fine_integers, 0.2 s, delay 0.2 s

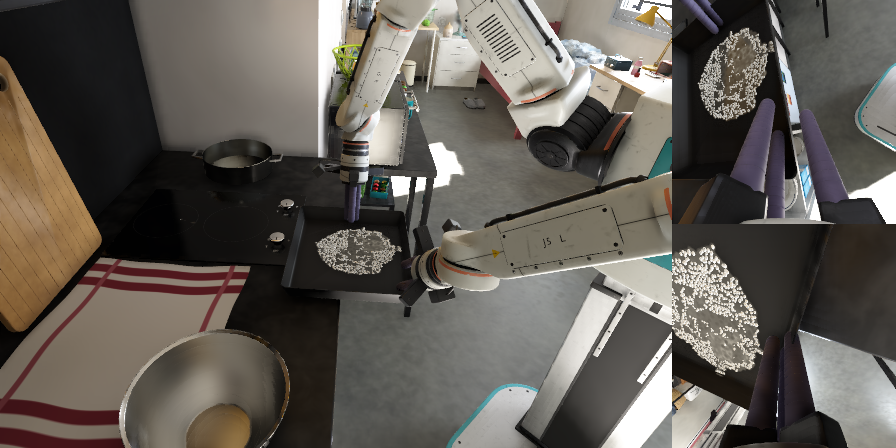R 244 -611 12, 21 20 -96, 26 -95 -14, 9. L 322 -362 25, -31 -61 -73, -67 69 -28, 36. Camera 856 -11 570, -56 -60 -56, -74 67 3
24375,-61095,1228,-29250,-3688,-3518,887,32200,-36221,2461,8260,-23749,6807,3625

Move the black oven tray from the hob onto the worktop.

24371,-61088,1357,-29077,-3661,-3764,41,32127,-36400,2208,8284,-23761,6838,3625
